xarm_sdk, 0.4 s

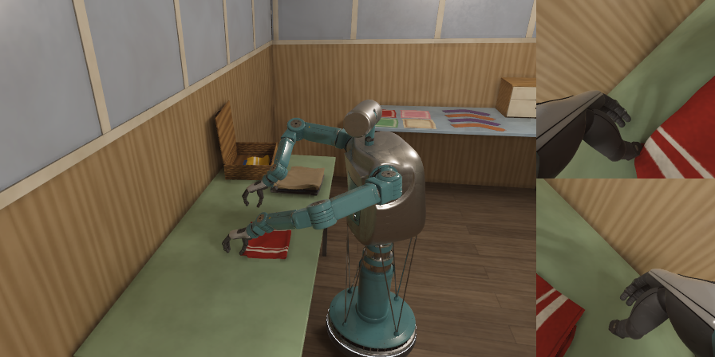R 600 -169 82, 14 -4 -99, 96 -24 15, 40, tips 15 19 124, 21 74 126, 4 75 125. L 693 129 22, 23 -6 -97, -94 26 -24, 40, tips 15 -19 124, 21 -74 125, 4 -75 125. Base. Camera 623 1562 1040, -5 -90 -43, -100 8 -3
right.set_servo_cartesian([600.1, -168.5, 81.9, 171.6, 0.0, 75.8])
right.set_gripper_position(356)
right.move_thumb(15.4, 19.2, 124.4)
right.move_index(21.3, 74.4, 125.6)
right.move_middle(3.9, 74.6, 125.3)
left.set_servo_cartesian([693.0, 129.2, 21.9, -166.4, 0.1, -105.7])
left.set_gripper_position(358)
left.move_thumb(14.8, -19.1, 124.2)
left.move_index(21.1, -74.4, 125.1)
left.move_middle(4.0, -74.6, 125.5)
base.move(0.0, 0.0, 0.0)

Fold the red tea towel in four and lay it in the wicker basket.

right.set_servo_cartesian([618.0, -134.6, 58.1, 167.2, -0.1, 77.6])
right.set_gripper_position(361)
right.move_thumb(15.1, 19.3, 124.3)
right.move_index(21.3, 74.6, 125.8)
right.move_middle(3.9, 74.5, 125.4)
left.set_servo_cartesian([693.3, 129.5, 20.1, -166.3, 0.1, -105.8])
left.set_gripper_position(379)
left.move_thumb(14.3, -17.0, 124.7)
left.move_index(20.7, -74.4, 124.9)
left.move_middle(4.3, -74.8, 125.4)
base.move(-0.2, 0.0, 0.0)
